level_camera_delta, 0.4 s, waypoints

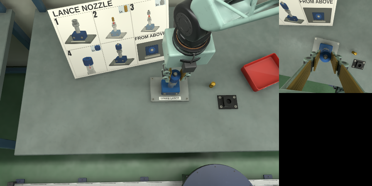R 127 730 292, 0 100 0, 99 0 11, 41. Camera 894, 0 96 30, 100 0 0

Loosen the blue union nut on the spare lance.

R500500500500474500515
